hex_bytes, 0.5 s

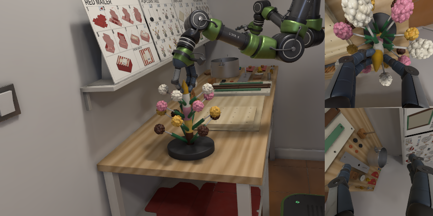R 487 199 1961, -44 52 73, -26 -86 44, 126, tips 0 -75 146, 12 74 147, -12 74 147. L 47 262 1076, -8 99 11, -71 3 -71, 15, tips 0 15 144, 12 -16 145, -12 -17 145. Base. Camera 507, -4 29 96, 99 12 0

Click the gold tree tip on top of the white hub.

8078007F78008008000008008008008008008008008008007FC8097E3800800800DBA8009478968006E586D8006E486C800800800
